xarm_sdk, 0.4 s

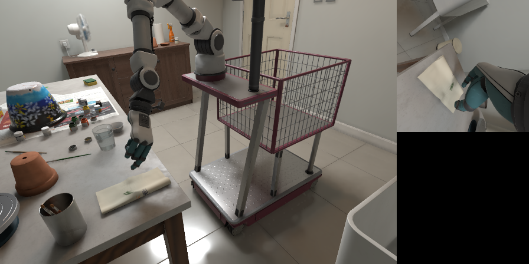R 832 337 823, 59 -7 -80, -1 100 -10, 25, tips 15 19 125, 15 74 126, 6 44 74, -10 40 66. Camera 905 897 1200, -41 -77 -50, -86 50 -6
arm.set_servo_cartesian([832.0, 337.2, 823.3, -173.2, 36.2, -175.4])
arm.set_gripper_position(220)
arm.move_thumb(15.1, 19.3, 124.6)
arm.move_index(15.4, 74.4, 125.7)
arm.move_middle(6.3, 43.9, 73.7)
arm.move_ring(-10.0, 39.8, 66.0)

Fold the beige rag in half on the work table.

arm.set_servo_cartesian([797.4, 362.1, 879.6, -165.4, 35.4, -171.2])
arm.set_gripper_position(221)
arm.move_thumb(15.2, 19.4, 124.6)
arm.move_index(15.5, 74.7, 125.8)
arm.move_middle(6.3, 44.0, 73.7)
arm.move_ring(-10.0, 39.7, 65.5)
